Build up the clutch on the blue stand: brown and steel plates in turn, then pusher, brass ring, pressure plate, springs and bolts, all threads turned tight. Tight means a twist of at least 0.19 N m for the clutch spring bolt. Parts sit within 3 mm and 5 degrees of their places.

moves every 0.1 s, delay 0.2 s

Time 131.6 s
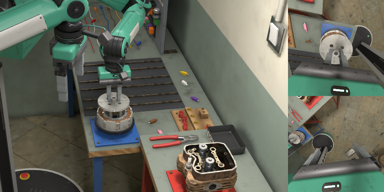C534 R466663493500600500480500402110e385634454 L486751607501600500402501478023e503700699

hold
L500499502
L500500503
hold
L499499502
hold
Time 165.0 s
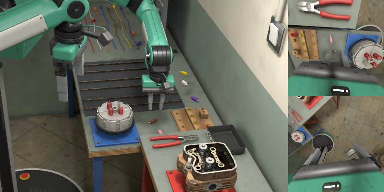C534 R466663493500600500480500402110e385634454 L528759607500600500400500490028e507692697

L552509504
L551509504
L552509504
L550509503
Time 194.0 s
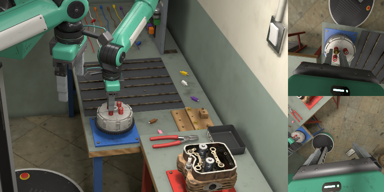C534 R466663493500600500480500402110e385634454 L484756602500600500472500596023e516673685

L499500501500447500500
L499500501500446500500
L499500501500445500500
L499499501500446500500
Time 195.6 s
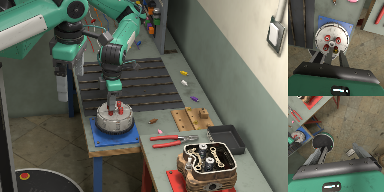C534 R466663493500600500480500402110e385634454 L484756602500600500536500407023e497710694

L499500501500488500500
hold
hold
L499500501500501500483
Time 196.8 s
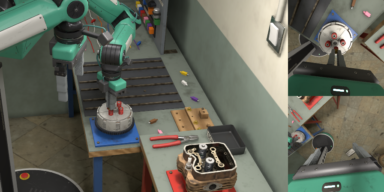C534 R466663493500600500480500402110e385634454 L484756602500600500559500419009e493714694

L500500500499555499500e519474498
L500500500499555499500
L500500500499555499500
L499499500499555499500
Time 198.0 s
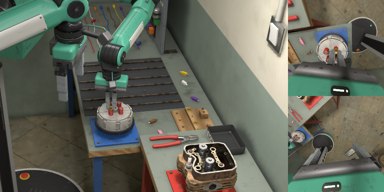C534 R466663493500600500480500402110e385635454 L484757603500600500402500520009e512685690

L498499499499555499500
L498499500499554500500e506479490
L498499500500554500500
L498499500500555500500
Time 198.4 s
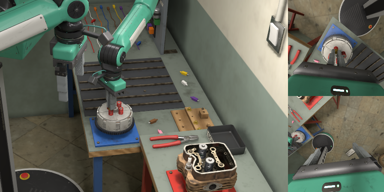C534 R466663493500600500480500402110e385635454 L485757603500600500447500585009e515677686

L498499500499555500500
L498499500499554500500e504480489
L498499500499555500500
L498499500500555500500
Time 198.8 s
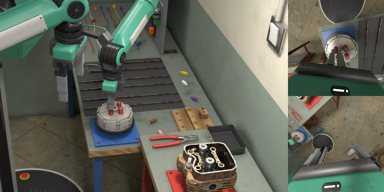C534 R466663493500600500480500402110e385634454 L485757603500600500524500597009e517668683

L498499500500554499500
L498499500499551499500
L498499501499532500500
hold
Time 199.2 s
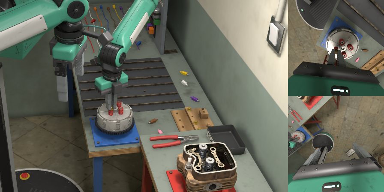C534 R466663493500600500480500402110e385634454 L485757602500600500587500550009e519660678

hold
hold
L498499501500500500514
Le500498497
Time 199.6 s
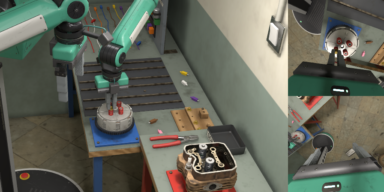C534 R466663493500600500480500402110e385634454 L485757602500600500595500532009e519657676

hold
hold
L500499501500488500500
L500499501500466500500
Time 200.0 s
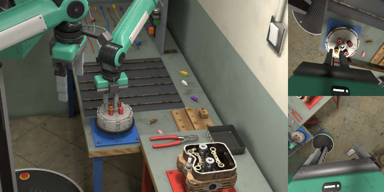C534 R466663493500600500480500402110e385634454 L484757602500600500595500532023e519657676

L499499501500451500500
L499500501500446501500
L499499501499446501500
L500499501500446500500
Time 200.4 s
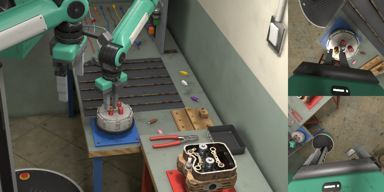C534 R466663493500600500480500402110e385634454 L484756602500600500566500575023e519661678

L500500501500446500500e496518508
L499500501500446500500
L499499501500445500500
L499499501500446500500
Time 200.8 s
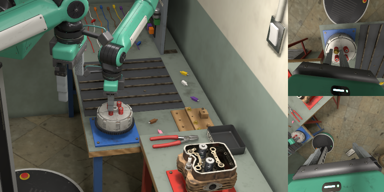C534 R466663493500600500480500402110e385634454 L484756602500600500492500600023e517669683

L499500501500446500500
L499500501500446500500
L499499502500446500500e494517508
L500499502500446500500
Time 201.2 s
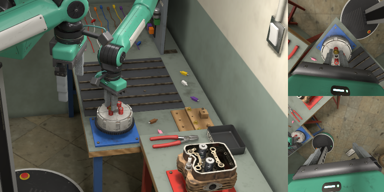C534 R466663493500600500480500402110e385634454 L484756602500600500422500563023e514678687

L500500501500445500500
L499500501500446500500
L499499501500446500500
L499499501499446500500
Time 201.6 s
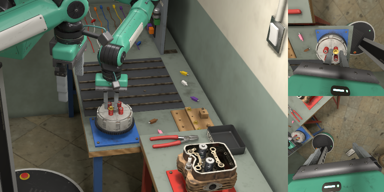C534 R466663493500600500480500402110e385634454 L484756602500600500401500487023e511687690

L500500501499446500500
L499500501500446501500e489520503
L499499501500445501500
L499499500500446500500
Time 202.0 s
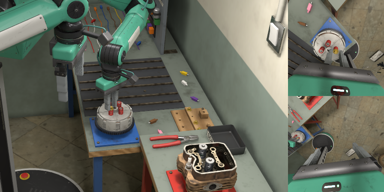C534 R466663493500600500480500402110e385634454 L484756602500600499440500420023e506697693

L499499501501446500500
L499500501500446500500
L500500501500446500500
L500500501500446501500
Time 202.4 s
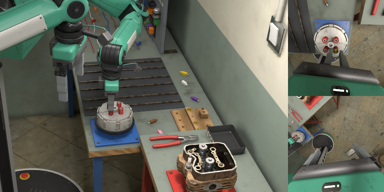C534 R466663493500600500480500402110e385634454 L484756602500600500517500401023e500706694

L499500501500458500494
L499500502500479500500
L499500501
L500500501
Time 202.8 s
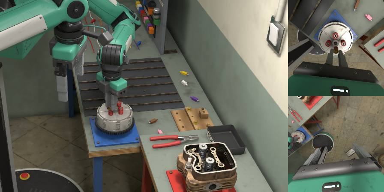C534 R466663493500600500480500402110e385634454 L484757602500600499575500434017e492716694

hold
hold
L499499501500500500483
hold
hold
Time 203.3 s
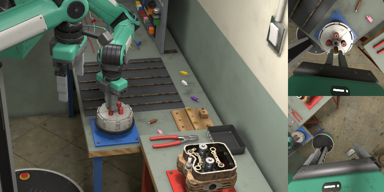C534 R466663493500600500480500402110e385634454 L484757602500600499576500435017e492716694

hold
L500500501500512499500e507491500
L500500501500534499500
L500500501500549499500
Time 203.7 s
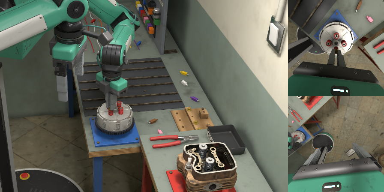C534 R466663493500600500480500402110e385634454 L484757602500600500576500435009e492716694

L500499501500554499500
L500499500499554499500
L500499500499555499500
L500499500499555499500
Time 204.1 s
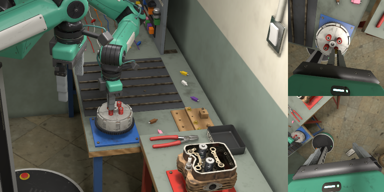C534 R466663493500600500480500402110e385634454 L484757602500600500524500403009e498708694

L499499500499555499500
L499499500499554499500e515475495
L499499500499554499500
L499499500499555499500
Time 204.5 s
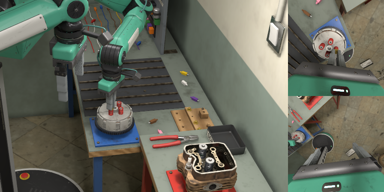C534 R466663493500600500480500402110e385634454 L484757603500600500446500416009e505698693

L499499500499555499500
L499499499499554500500
L499499499499554500500
L499499499499555499500
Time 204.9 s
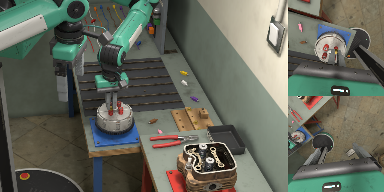C534 R466663493500600500480500402110e385634454 L484757603500600500402500481009e510689691

L498499499499555499500e509477490
L498499499499555500500
L498499500500555500500
L498499500499555500500
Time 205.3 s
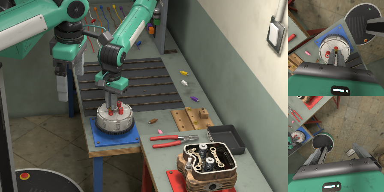C534 R466663493500600500480500402110e385634454 L485757603500600500418500557009e514680687

L498499500499555500500
L498499500499554499500e505478488
L498499500499555499500
L498499500500554500500
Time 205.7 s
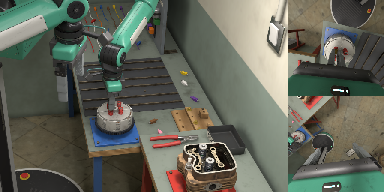C534 R466663493500600500480500402110e385635454 L485757603500600500484500599009e517671684

L498499500500554500500
L498499500500554500500
L498499500499554499500
L498499500499543499500
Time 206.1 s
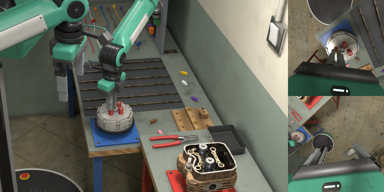C534 R466663493500600500480500402110e385634454 L485757602500600500561500580009e518662679

L498499501500521500500
hold
hold
L498499501500500500514
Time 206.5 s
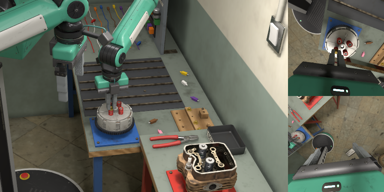C534 R466663493500600500480500402110e385634454 L485757602500600500594500533009e519657676

hold
hold
L499499501
L500499501500496500500
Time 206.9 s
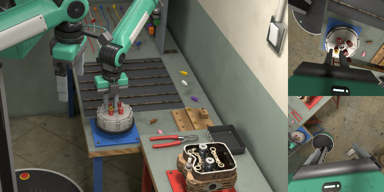C534 R466663493500600500480500402110e385634454 L484757602500600500595500532023e519657676

L500499501500478500500
L499499501500458500500e499513508
L499499501500448500500
L499500501500446500500
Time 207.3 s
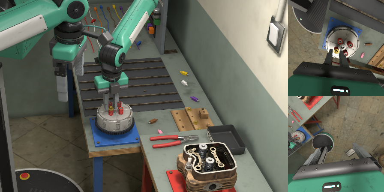C534 R466663493500600500480500402110e385634454 L484757602500600500589500545023e519658676

L499500501499445501500
L500499501499445500500e497517511
L500499502500446500500
L499499501500446500500
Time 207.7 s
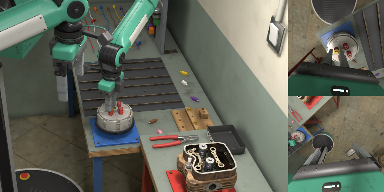C534 R466663493500600500480500402110e385634454 L484757602500600500531500595023e518666681

L499500501500446501500
L499500501500446501500
L500500501500446500500
L500499501500446500500
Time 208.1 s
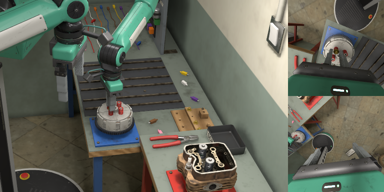C534 R466663493500600500480500402110e385634454 L484757602500600500453500588023e516674685

L499499501500446500500
L499499501500446500500e493518506
L499500501500446500500
L499500501500446500500
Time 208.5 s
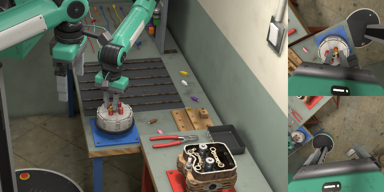C534 R466663493500600500480500402110e385634454 L484757602500600500404500527023e512684689

L499499501500446500500
L499499501500446500500
L500500501500446500500
L500500501500445500500e488520504
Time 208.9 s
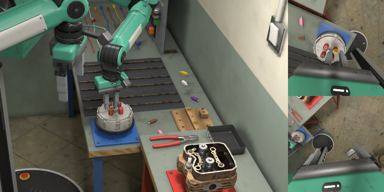C534 R466663493500600500480500402110e385634454 L484757602500600500414500449023e508692691

L499499501500446500500
L499499501500446501500
L499500501500446501500
L500500501500446500500
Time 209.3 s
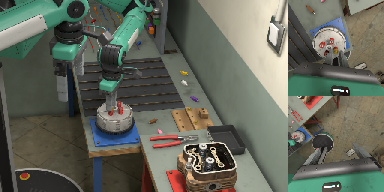C534 R466663493500600500480500402110e385634454 L484757602500600500477500403023e503701693

L499500501500446500500
L499499501500450500494e485519499
L499500501500468500500
L500501501500488500500
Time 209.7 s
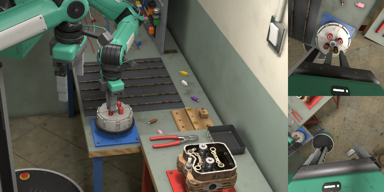C534 R466663493500600500480500402110e385634454 L484757602500600499554500416023e495712694

hold
hold
L499499501500501500483
hold
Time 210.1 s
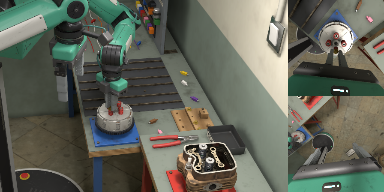C534 R466663493500600500480500402110e385634454 L484757602500600500576500435017e493715694

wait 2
L500500501
L500505501
L500511501500503499500
L500512501500522499500
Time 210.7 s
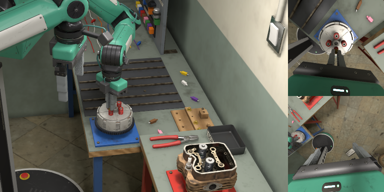C534 R466663493500600500480500402110e385634454 L484757602500600500575500434009e493715694

L500512501500543500500
L500511501500553500500
L500511500500555500500
L500511500500555499500
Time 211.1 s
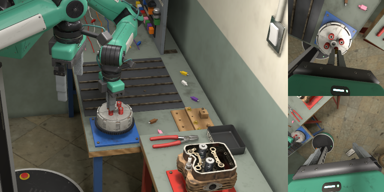C534 R465663493500600500480500402110e385634454 L484757602500600500543500410009e496711694

L500511500499555499500e515478498
L500511500499555500500
L500511500499555500500
L499511500499555500500
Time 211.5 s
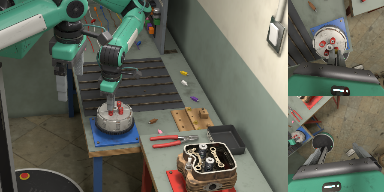C534 R465663493500600500480500402110e385634454 L484757603500600500465500406009e503701693

L499511500499555499500
L499511499499556499500
L499511499500556500500
L499511499500557500500e510480490
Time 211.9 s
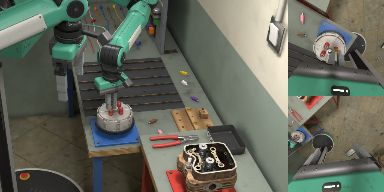C534 R465663493500600500480500402110e385634454 L484757603500600500409500460009e509692691

L499511499499557500500e509480490
L498511499499556500500e507482491
L498511500500556500500
L499511501500557500500
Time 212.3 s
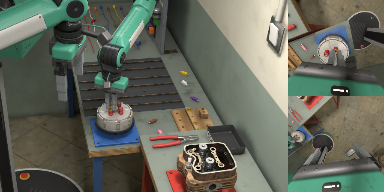C534 R465663493500600500480500402110e385634454 L484757602501600500407501538010e513681688

L500511501500557500500
L501511501499556500500
L501511501499555500500
L502511501499556500500e504483488
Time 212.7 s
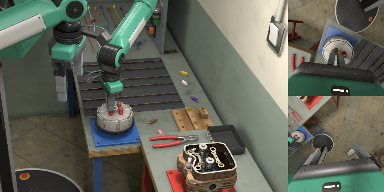C534 R465663493500600500480500402110e385634454 L484757602500600501465500594009e516672683

L502511500499556500500
L502511499499556500500
L502511499499556500500
L501511498499555500500
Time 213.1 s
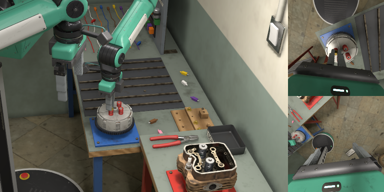C534 R465663493500600500480500402110e385634454 L484757603500600501542499591010e518663679

L500511498499552500500e501488486
L499511499499535500500e500494489
L499511499e500501495
Le500506498
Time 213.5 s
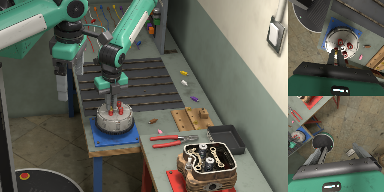C534 R466663493500600500480500402110e385634454 L484757603500600501593499538010e519655674

hold
L499510499499501500514
L498505499
L498499499
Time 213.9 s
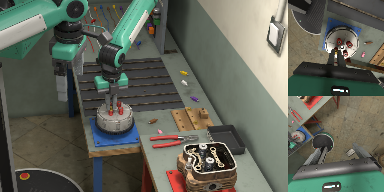C534 R465663493500600500480500402110e385634454 L484757603501600500594499533010e519653673

L499490501
L499484502
L498485503
L499488502500497500500
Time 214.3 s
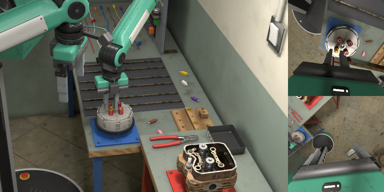C534 R466663493500600500480500402110e385634454 L484756602500600500595500533024e519653673

L500493501500482501500
L500498500500465501500
L500500501500457500500
L499500501500455500500
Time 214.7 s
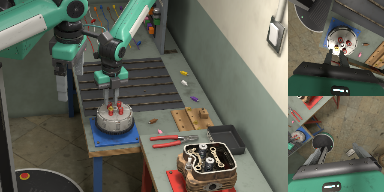C534 R466663493500600500480500402110e385634454 L484751602500600500587500549024e519650675

L499500502500455500500
L499500501500456500500e499513506
L499500501500456501500
L500500501500457501500
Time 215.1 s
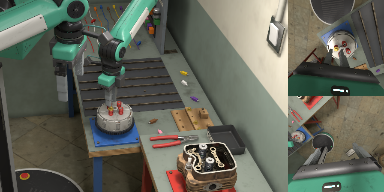C534 R466663493500600500480500402110e385634454 L484751602500600500538500592024e519657679

L508500503500470500500
L517500505500483499492
L530501507500487500500
L540502509499484500500
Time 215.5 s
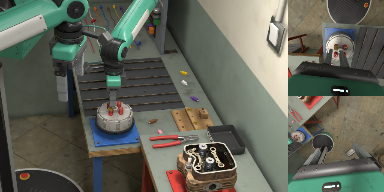C534 R466663493500600500480500402110e385634454 L487752603500600500488500599024e518662682

L545503510499482500500e498497519
L547506510500481500500
L546508510500481500500
L544511510500481500500
